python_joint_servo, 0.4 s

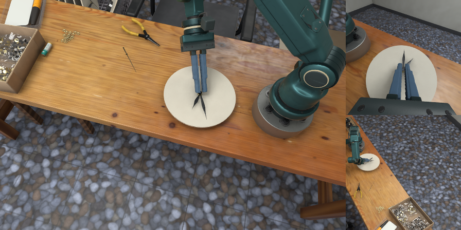R joints 21 52 81 32 88 30, 226 6 767, -32 69 -65, 91 42 0, 7. Camera 229 371 1293, 8 -45 -89, -97 -25 4
arm.servo_j([0.374, 0.904, 1.415, 0.557, 1.535, 0.530])
arm.gripper.move(0.007)

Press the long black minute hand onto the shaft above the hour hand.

arm.servo_j([0.375, 0.915, 1.415, 0.558, 1.526, 0.524])
arm.gripper.move(0.008)
